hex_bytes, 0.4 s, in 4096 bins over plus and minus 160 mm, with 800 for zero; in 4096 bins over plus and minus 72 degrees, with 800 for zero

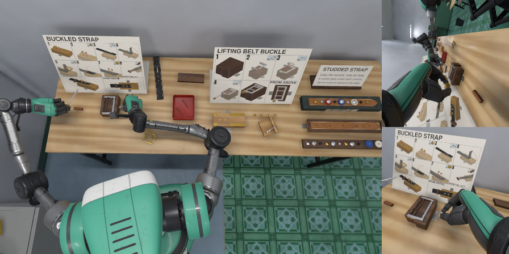R -306 1056 412, -52 84 12, 5 -11 99, 0, tips 15 40 125, 16 55 126, 6 44 66, -10 41 59, -22 41 54. L -560 1017 394, 35 78 51, -92 17 36, 3, tips 15 -35 124, 16 -60 124, 6 -45 62, -10 -43 56, -22 -42 51. Base. Camera 1149, 1 96 28, 100 -1 0

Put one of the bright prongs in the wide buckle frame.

AD57FEA757D980682CFFF800800800800800800800800800800800800800800800800800800800800800FFF800800800800800800800800800800800800800800800800800800
